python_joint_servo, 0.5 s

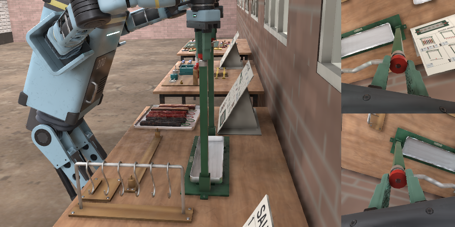R joints 144 52 -110 70 106 -102 164, 546 -442 429, 0 0 -100, -53 85 0, 27. L joints 129 5 -82 62 100 -105 -151, 546 12 432, 0 0 -100, 52 86 0, 27. Torso joints 442. Base. Camera 617 -1490 576, -15 95 -29, 99 15 -4
right.servo_j([2.519, 0.910, -1.924, 1.223, 1.852, -1.773, 2.865])
right.gripper.move(0.027)
left.servo_j([2.245, 0.088, -1.435, 1.088, 1.750, -1.841, -2.640])
left.gripper.move(0.027)
torso.move(0.442)
base.move(0.000, 0.000, 0.000)

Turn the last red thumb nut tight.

right.servo_j([2.518, 0.911, -1.923, 1.226, 1.851, -1.772, 2.882])
right.gripper.move(0.042)
left.servo_j([2.244, 0.089, -1.433, 1.090, 1.749, -1.842, -2.649])
left.gripper.move(0.042)
